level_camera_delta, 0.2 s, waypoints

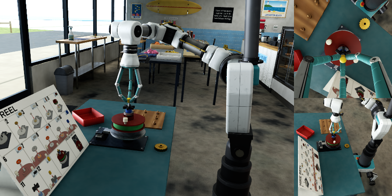R -63 334 1052, 0 100 0, -5 0 -100, 11, tips 0 -12 198, 10 7 198, -10 5 198. Base. Camera 540, 1 29 96, 100 -5 0

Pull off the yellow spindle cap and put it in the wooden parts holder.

R500490501500500500510t500522492i473483485m528486486 B500500500
